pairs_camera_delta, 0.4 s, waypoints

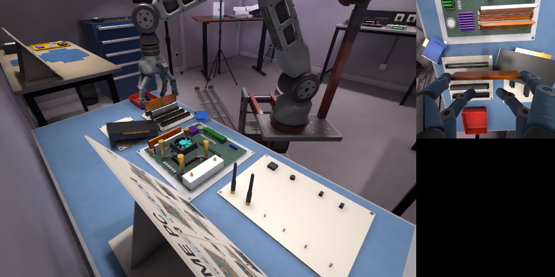R -186 -155 758, 0 81 58, -74 39 -55, 120, tips 18 -68 145, 18 68 146, -18 28 149, -18 -28 149. Base. Camera 439, -1 -81 -59

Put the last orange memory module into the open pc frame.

position x=+33 y=+70 z=-80 rotation rx=-0.1 ry=-1.8 rz=-1.4 grip=-15 thumb thumb_x=+0 thumb_y=+25 thumb_z=+4 index index_x=+0 index_y=-42 index_z=+2 middle middle_x=+0 middle_y=+0 middle_z=+0 ring ring_x=+0 ring_y=+0 ring_z=+0 | base forward=+0 left=+0 turn_left=+0.0
